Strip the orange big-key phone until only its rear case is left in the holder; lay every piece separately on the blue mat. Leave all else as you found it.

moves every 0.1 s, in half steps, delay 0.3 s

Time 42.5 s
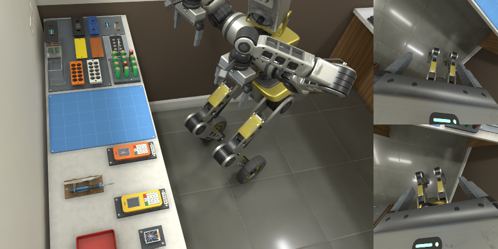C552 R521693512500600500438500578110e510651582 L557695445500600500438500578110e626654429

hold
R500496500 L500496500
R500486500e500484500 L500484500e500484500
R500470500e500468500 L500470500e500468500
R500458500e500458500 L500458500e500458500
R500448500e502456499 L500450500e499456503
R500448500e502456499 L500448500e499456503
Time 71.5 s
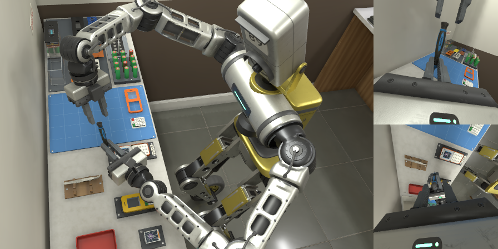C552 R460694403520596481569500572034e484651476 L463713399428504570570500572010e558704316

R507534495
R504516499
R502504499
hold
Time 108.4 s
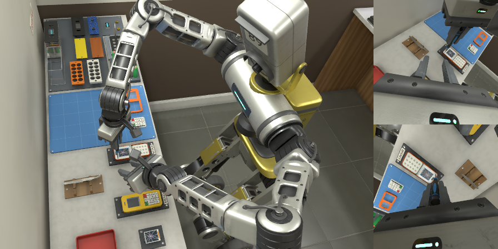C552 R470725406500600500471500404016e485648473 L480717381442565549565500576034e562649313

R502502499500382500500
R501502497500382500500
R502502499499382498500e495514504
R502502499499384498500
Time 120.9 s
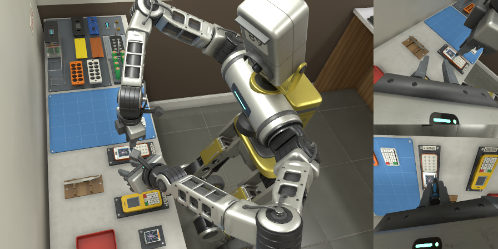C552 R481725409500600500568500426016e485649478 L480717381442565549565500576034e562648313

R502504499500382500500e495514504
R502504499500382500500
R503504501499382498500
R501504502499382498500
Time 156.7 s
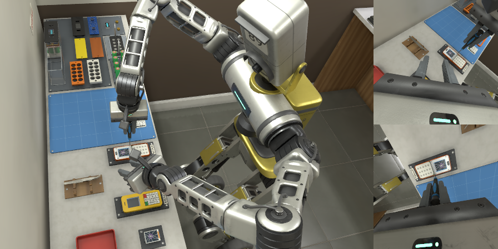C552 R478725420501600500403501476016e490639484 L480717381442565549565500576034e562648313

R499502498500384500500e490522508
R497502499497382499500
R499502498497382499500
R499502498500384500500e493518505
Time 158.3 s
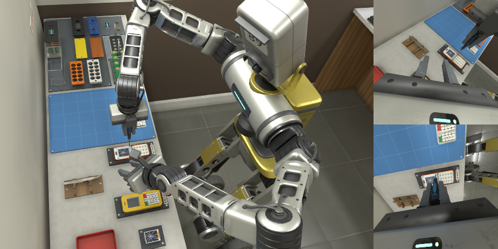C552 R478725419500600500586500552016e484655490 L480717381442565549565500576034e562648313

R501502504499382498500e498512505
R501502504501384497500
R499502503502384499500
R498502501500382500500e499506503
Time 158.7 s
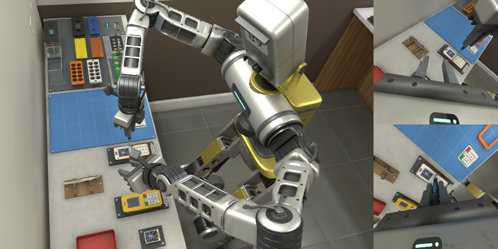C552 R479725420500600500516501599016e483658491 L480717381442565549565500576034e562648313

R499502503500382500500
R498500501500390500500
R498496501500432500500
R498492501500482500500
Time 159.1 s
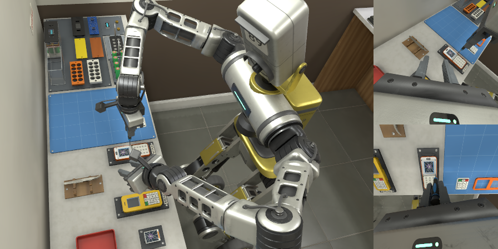C552 R479726420501600500435500576016e483660491 L480717381442565549565500576034e562648313

R500492500501544502500
R502494499501592502500
R501498497500612500500e503484497
R501500497500616500500
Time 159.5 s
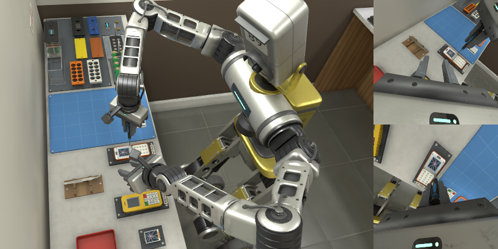C552 R478725420501600500411500545016e483661492 L480717381442565549565500576034e562648313

R501500497500616500500
R501500497500616500500
R499500498500616500500e503484497
R499498498500618500500
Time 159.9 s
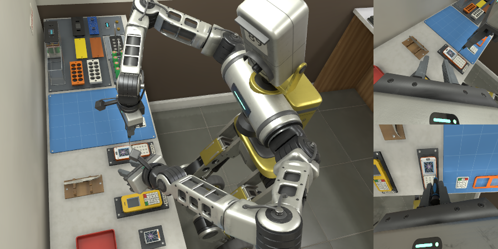C552 R479724420500600501476499597016e483658491 L480717381442565549565500576034e562648313

R499498498500618500500
R497500499500616500500
R497500499500616500500e505482496
R498498501500616500500
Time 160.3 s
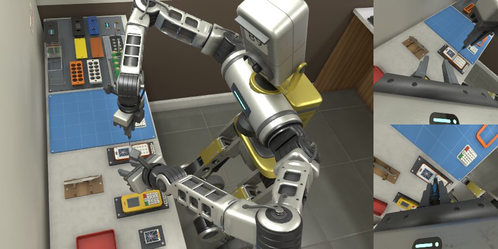C552 R479724419500600500549500587016e484655490 L480717381442565549565500576034e562648313

R500498500501616502500
R498500501502618499500
R498500501500618500500e506482493
R498500501500616500500
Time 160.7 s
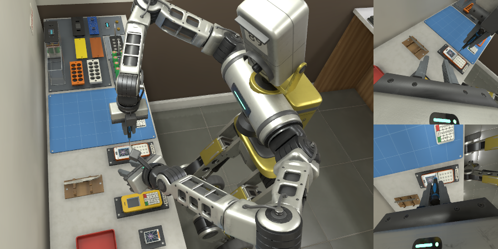C552 R478724419500600500598500519016e484652489 L480717381442565549565500576034e562648313

R500498500500616500500
R498498501500616500500e508478493
R499500503502616499500
R501500502502616499500
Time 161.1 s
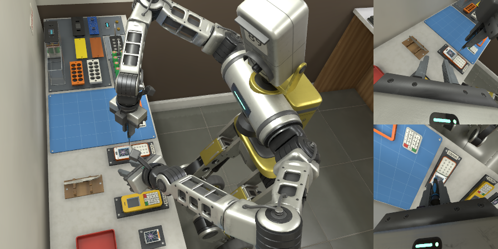C552 R478724420500600500578500437016e485649488 L480717381442565549565500576034e562648313

R501500502501618502500
R501500502501618502500
R501498502500616500500e513474489
R501498502500616500500
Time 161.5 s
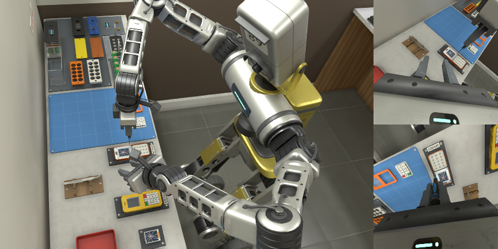C552 R478724420500600500492500400016e487644487 L480717381442565549565500576034e562648313

R501498502500616500500
R503500501500608500500
R502500499500568500500
R500500500500526500500
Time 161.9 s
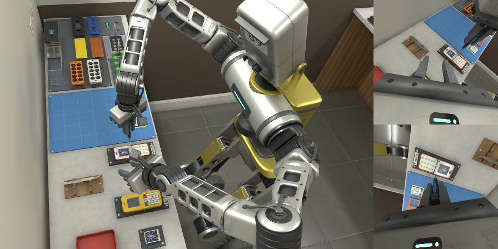C552 R478724420500600500426500433016e489639485 L480717381442565549565500576034e562648313

hold
hold
hold
R502508499
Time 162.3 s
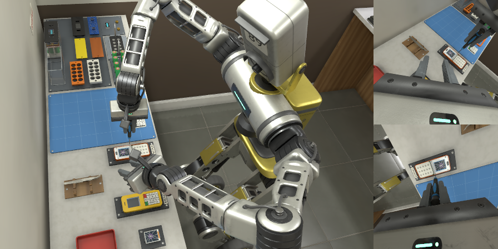C552 R478724420500600500402500480016e491636484 L480717381442565549565500576034e562648313

R502514499502490499500
R500512500502450499500
R500504500499408498500
R498502501499388498500e488522513
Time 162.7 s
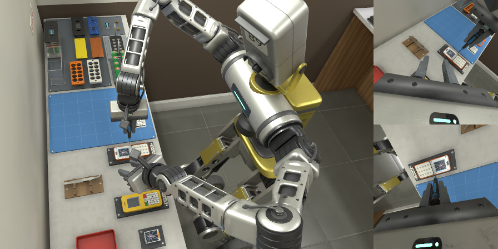C552 R478725420500600500402500479016e491637483 L480717381442565549565500576034e562648313

R499502498499384498500
R499502498500384500500
R499502498498384501500
R499502498497382499500
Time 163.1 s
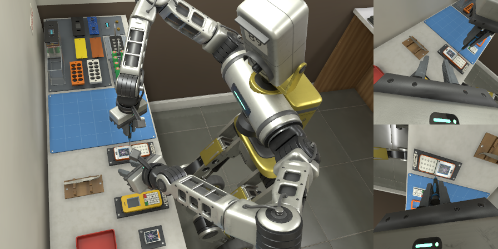C552 R478725420500600501436501423016e489641485 L480717381442565549565500576034e562648313

R499502498499382498500e492520507
R499502498500384500500
R501502497498384501500
R501502497497382499500
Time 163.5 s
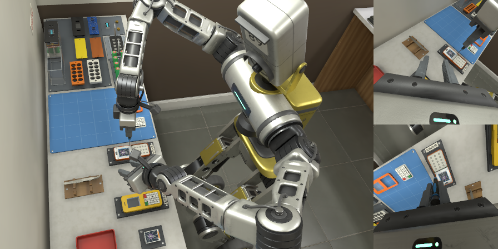C552 R478725420500600501528500404016e486647487 L480717381442565549565500576034e562648313

R502502499499382498500e495516504
R502502499500384500500
R502502499500384500500
R503502501499384498500e495516504
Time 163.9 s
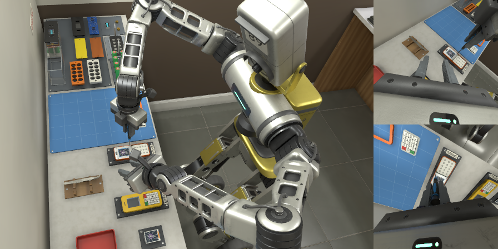C552 R478725419500600500591500459016e485651488 L480717381442565549565500576034e562648313

R503502501499384498500
R503502501499382498500
R503502501499382498500e497514503
R501502502499384498500
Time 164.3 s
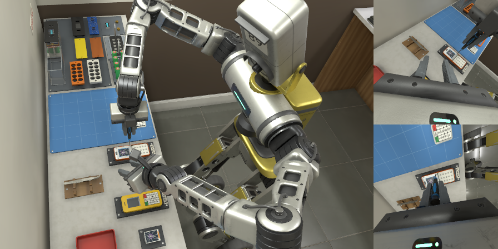C552 R478725419500600500594500533016e484653489 L480717381442565549565500576034e562648313

R501502502500384500500
R501504502500384500500e498510505
R501504504500382500500
R501504504502382499500
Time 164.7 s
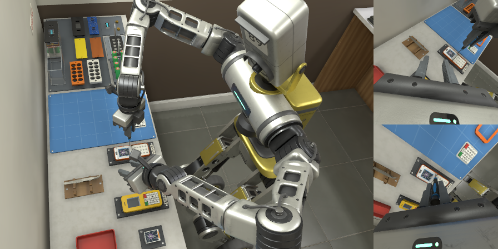C552 R479725420500600500536500593016e483656490 L480717381442565549565500576034e562648313

R499504503502384499500
R498502501502384499500e498508501
R499500503500392500500
R499496503500430500500
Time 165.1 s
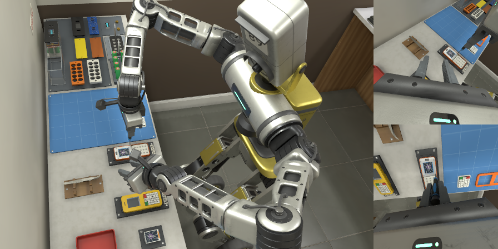C552 R479726420500600500452500588016e483659491 L480717381442565549565500576034e562648313

R498492501500482500500
R499492498502544499500
R501496497500592500500e502484495
R502498499500612500500
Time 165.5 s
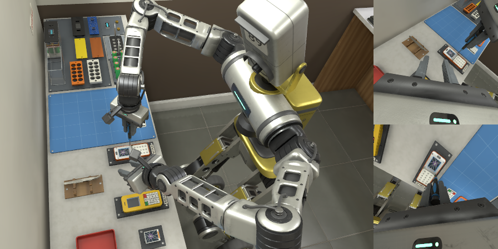C552 R479725421500600500410500543016e483661492 L480717381442565549565500576034e562648313

R502498499500616500500
R501500497500616500500
R501500497501618502500e503484492
R499500498500618500500
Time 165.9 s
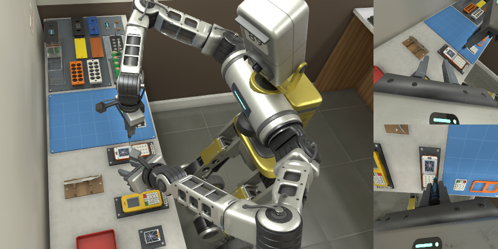C552 R479724420500600500465500594016e483658491 L480717381442565549565500576034e561648313

R499498498500616500500
R497500499500616500500e504484494
R499498498500618500500
R499498498500618500500
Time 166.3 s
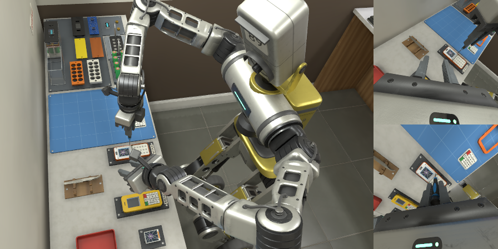C552 R479724420500600500539500592016e484656490 L480717381442565549565500576034e561648313

R497500499501616502500
R498500501502616499500e504482494
R498500501500616500500
R498498501501618502500
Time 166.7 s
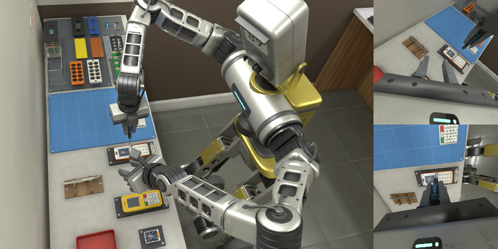C552 R478724419500600500596500529016e484653490 L480717381442565549565500576034e562648313

R498500501500618500500
R498500501500616500500e508478493
R498498501500616500500
R501498502502616499500
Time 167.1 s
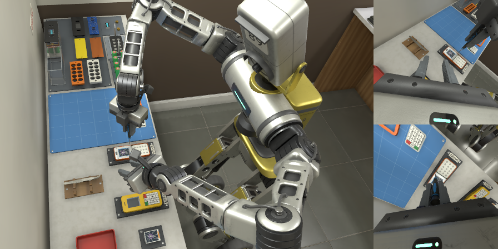C552 R478724420500600500584500446016e485649488 L480717381442565549565500576034e561648313

R501500502502618499500
R499500503501618502500e512474491
R501500502501616502500
R503498501500616500500
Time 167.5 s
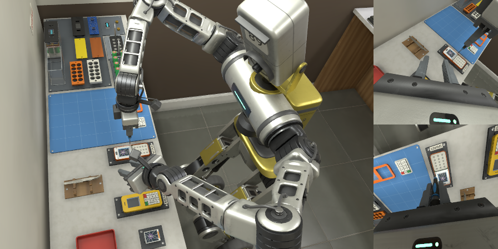C552 R478724420501600500514500401016e487645487 L480717381442565549565500576034e561648313

R501498502500616500500
R501500502500616500500e516472485
R503500501500610500500
R502498499502570499500
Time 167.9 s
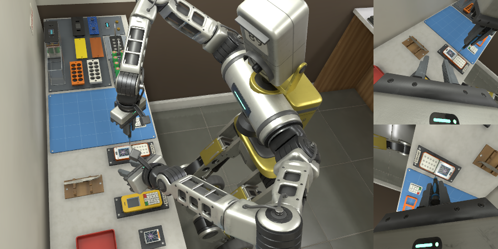C552 R478724420500600500425500433016e490639485 L480717381442565549565500576034e562648313

hold
hold
hold
hold
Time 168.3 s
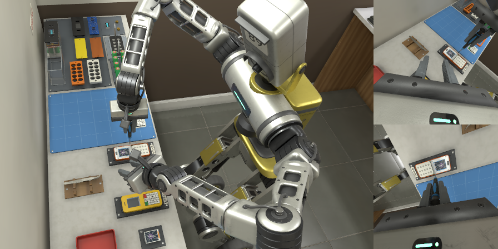C552 R478724420500600501402500480016e492635482 L480717381442565549565500576034e562648313

R501510502498500501500
R501516502499494503500
R500512500498454501500
R497504499500410500500
R497504499500388500500e477544524
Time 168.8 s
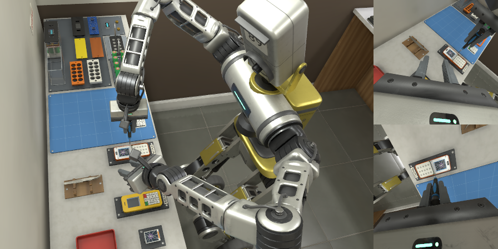C552 R478724420500600500402500480016e492635482 L480717381442565549565500576034e562648313

R497504499500382500500
R499504498500382500500
R499504498500382500500
R499504498500382500500
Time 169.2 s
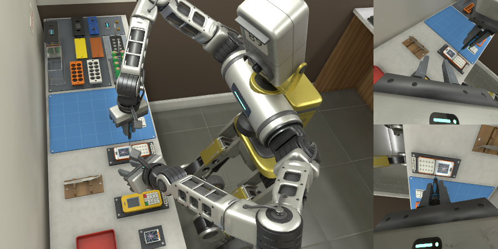C552 R478725420500600500427500432016e489641485 L480717381442565549565500576034e562648313

R499504498500382500500
R502504499500382500500e493518505
R502504499500382500500
R502504499500382500500
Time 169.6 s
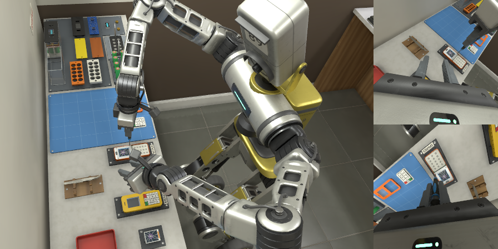C552 R478725420499600500505500400016e486647487 L480717381442565549565500576034e562648313

R502504499500384500500
R501504502500384500500e496514501
R501504502500382500500
R501504502500382500500
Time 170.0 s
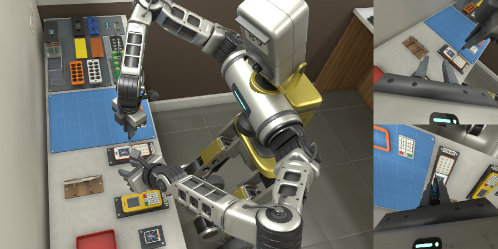C552 R478725419499600500579500439016e485651489 L480717381442565549565500576034e561648313

R501504502500382500500
R501504502501382502500e497512503
R501504502501382502500
R501504502501382502500
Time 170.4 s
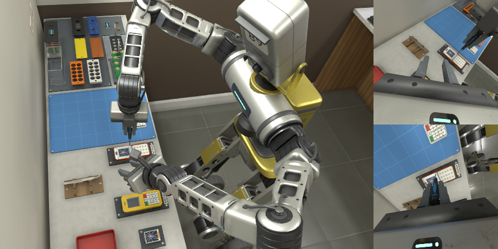C552 R479725419500600499598500520016e484654490 L480717381442565549565500576034e562648313

R499504503500382500500e498512505
R499504503500382500500
R499504503500382500500
R499504503501382502500
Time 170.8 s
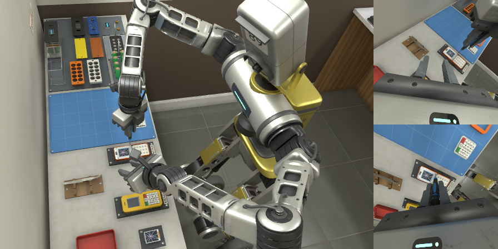C552 R479725420499600500539501592016e483657491 L480717381442565549565500576034e562648313

R499504503501382502500e499508503
R498504501500382500500
R496504501500390500500
R498500501500430500500
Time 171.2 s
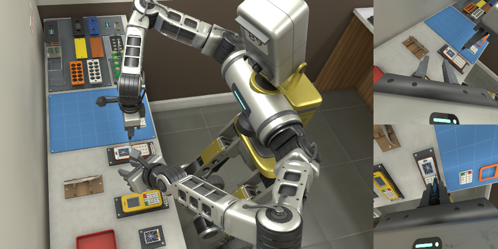C552 R479725420500600500465500594016e483659492 L480717381442565549565500576034e562648313

R500494500500482500500
R500494500500544500500e503484497
R502496499500590500500
R501498497500612500500
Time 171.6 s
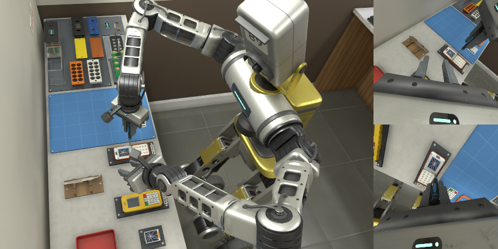C552 R479725420500600500412500547016e483661492 L480717381442565549565500576034e562648313

R501498497500616500500
R499498498500616500500
R499500498500616500500e503486497
R499500498500616500500
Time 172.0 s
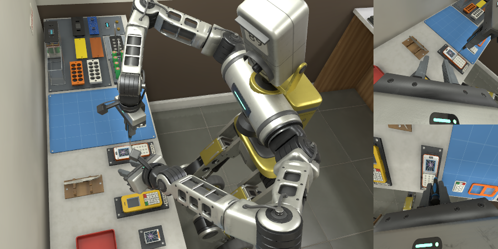C552 R479724420500600500449500586016e483659491 L480717381442565549565500576034e562648313

R499500498500616500500
R500500500500618500500e503486497
R499500498498618501500
R499498498498616501500
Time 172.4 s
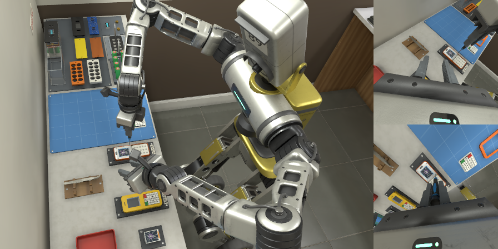C552 R479724420499600500542500591016e484656490 L480717381442565549565500576034e562648313

R498500501499616498500e505484496
R497500499500616500500
R498498501500616500500
R498498501500616500500
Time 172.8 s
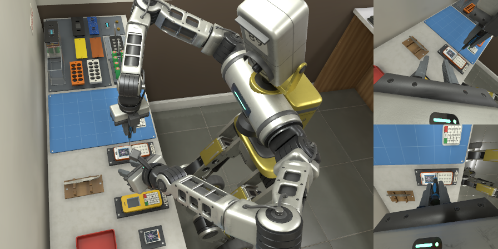C552 R479724419499600500593501537016e484654490 L480717381442565549565500576034e562648313

R498500501500618500500e507480495
R498500501500618500500
R499498503500616500500
R499500503500616500500
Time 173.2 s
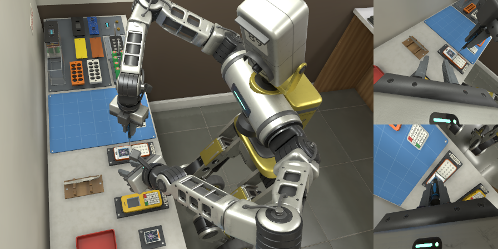C552 R478724419500600500589500454016e485650489 L480717381442565549565500576034e562648313

R500500500500616500500e508476493
R501500502500616500500
R501498502500616500500
R501500502500616500500
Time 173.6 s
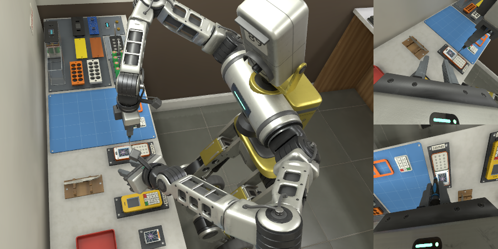C552 R478724420499600500522500402016e486646488 L480717381442565549565500576034e562648313

R501500502500616500500e513474489
R503500501500618500500
R503498501500610500500
R501498502500568500500
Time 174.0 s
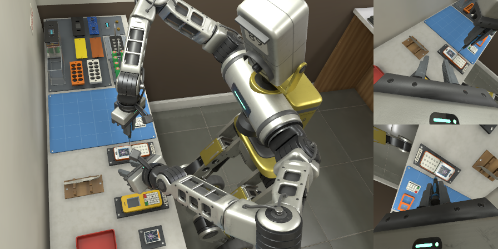C552 R478724420499600500432500427016e489640485 L480717381442565549565500576034e561648313

R500500500500524500500
hold
hold
hold
